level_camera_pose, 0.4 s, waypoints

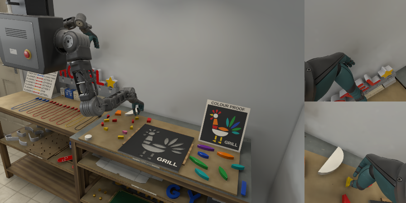R -66 674 1367, 1 100 0, 66 0 75, 5, tips 15 32 125, 16 61 126, 6 44 74, -10 41 66. L -442 256 1621, 0 100 0, -41 0 -91, 96, tips 15 12 123, 21 -106 124, 4 -106 125, -13 -107 122. Base. Camera 737, 3 38 92, 100 -7 0
R483668592501600500566500575005t500500500i500500500m500500500r500500500 L390564655500600500459500409096t500500500i500500500m500500500r500500500 B500500500

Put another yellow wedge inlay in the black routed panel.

R483668589501600500563500578009t500495500i499506500r500500499
